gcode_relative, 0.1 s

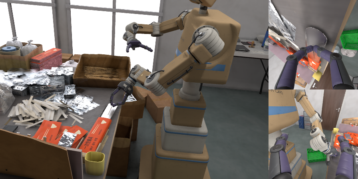R 330 -93 288, -35 93 -7, 93 36 0, 126, tips 0 -74 146, 0 74 147. L 445 125 28, 53 47 -71, -82 6 -57, 0, tips 0 6 145, 0 -6 146. Camera 291 1254 725, 3 -89 -46, -99 -7 7

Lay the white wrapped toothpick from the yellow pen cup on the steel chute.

T2 G91 G1 X0.5 Y-0.3 Z0.3 A0.0 B0.0 C0.0 S0.3
T2 M100 (thumb) 0.0 2.7 1.1
T2 M100 (index) 0.0 -4.4 2.8
